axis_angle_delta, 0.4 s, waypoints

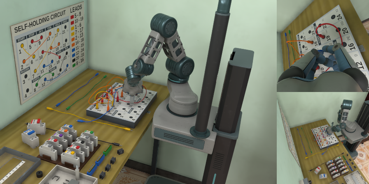R 372 -122 46, 22 -62 -75, -25 71 -66, 0, tips 0 28 121, 10 0 156, 0 42 157, -10 0 157. Base. Camera -161 1314 870, 29 -83 -47, -93 -36 6

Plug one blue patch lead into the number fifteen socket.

position: 0.1 -0.2 -0.7; rotation: 0.94 0.34 -0.01 16.0; thumb: 0.0 0.0 0.0; index: -1.4 0.0 -0.8; middle: 0.0 0.0 0.0; ring: 1.3 0.0 -0.7
base: 0.0 0.0 0.0
